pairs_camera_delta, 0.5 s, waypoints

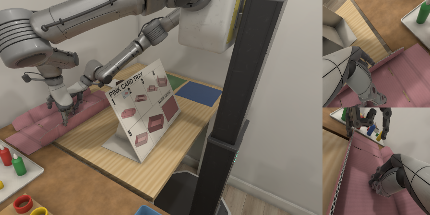R -432 16 1052, -19 87 45, -79 14 -60, 0, tips 19 51 130, 28 53 135, 6 48 132, -11 55 131. L -441 31 902, -47 59 66, -73 -68 8, 58, tips 11 -1 134, 16 -104 136, 7 -47 80, -11 -44 71. Base. Camera 630, 7 -84 -54

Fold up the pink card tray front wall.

R: position x=+2 y=+7 z=+4 rotation rx=+0.4 ry=+0.2 rz=-0.4 thumb thumb_x=-1 thumb_y=-8 thumb_z=+2 index index_x=-1 index_y=+2 index_z=+2 middle middle_x=+0 middle_y=+5 middle_z=+2 ring ring_x=+0 ring_y=+1 ring_z=+0 | L: position x=-24 y=-4 z=+15 rotation rx=+0.2 ry=-0.3 rz=+0.0 grip=-15 thumb thumb_x=+0 thumb_y=+1 thumb_z=+0 index index_x=+0 index_y=+11 index_z=+1 middle middle_x=+0 middle_y=+0 middle_z=+0 ring ring_x=+0 ring_y=+0 ring_z=+0 | base forward=+0 left=+0 turn_left=+0.0
